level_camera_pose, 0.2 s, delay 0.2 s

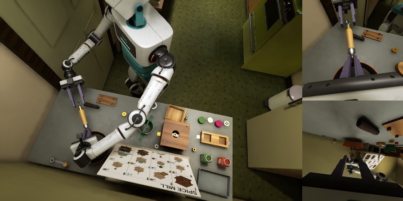R -396 911 334, 36 22 -91, 93 -2 36, 46. L -334 954 177, -24 74 62, 93 0 37, 11. Base. Camera 1866, 5 93 37, 100 -5 0
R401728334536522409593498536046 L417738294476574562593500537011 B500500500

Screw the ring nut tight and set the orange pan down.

R401728334536521409553575539046 L417738294475574563593500537000
